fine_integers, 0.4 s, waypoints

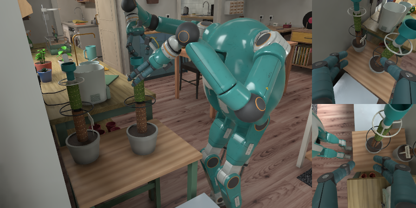R 451 -133 436, -7 42 -91, 99 16 0, 42, tips 0 -30 145, 12 29 146, -12 29 146. L 548 167 415, 50 -57 -65, -75 -66 0, 75, tips 0 47 145, 12 -46 147, -12 -46 147. Base. Camera 764 943 665, -30 -86 -41, -94 35 -4
45062,-13302,43620,-18076,-21169,-3982,4185,0,-2968,14513,1152,2947,14623,-1152,2906,14614,54750,16660,41497,23438,-10586,10867,7533,0,4669,14502,1151,-4583,14672,-1151,-4565,14660,0,0,0

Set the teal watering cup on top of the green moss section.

45013,-13240,43597,-18074,-21169,-3978,4211,0,-2950,14506,1151,2977,14622,-1151,2874,14609,55074,17080,41275,23476,-10582,10886,7566,0,4693,14501,1151,-4586,14653,-1152,-4679,14647,-20,-23,3
